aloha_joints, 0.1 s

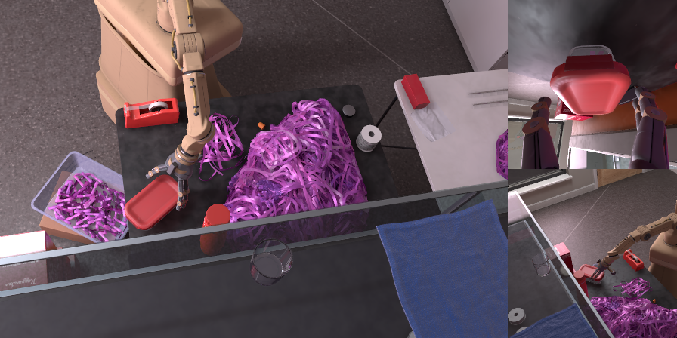R joints 29 79 37 -51 57 -30, 449 -336 78, 6 -54 -84, 99 10 0, 106, tips 0 -64 122, 10 63 123, -10 63 123. Torso joints 171. Camera 914 -679 1445, -24 38 -89, 66 74 14
[0.515, 1.378, 0.651, -0.896, 1.003, -0.528, 1.00, 0.000, -0.064, 0.122, 0.010, 0.063, 0.123, -0.010, 0.063, 0.123, 0.171]

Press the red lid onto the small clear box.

[0.515, 1.217, 0.820, -0.887, 0.997, -0.528, 1.00, 0.000, -0.064, 0.122, 0.010, 0.063, 0.123, -0.010, 0.062, 0.123, 0.171]
